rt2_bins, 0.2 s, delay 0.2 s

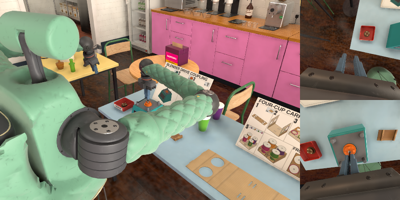R 772 212 186, 0 0 -100, -6 -100 0, 4. L 654 556 312, 28 14 -95, -17 -97 -20, 24. Base. Camera -211 -656 946, 65 56 -51, 65 -76 -1

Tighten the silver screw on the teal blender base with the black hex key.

0 130 127 128 129 129 212 255 128 128 128 128 128 128 200 128 128 128
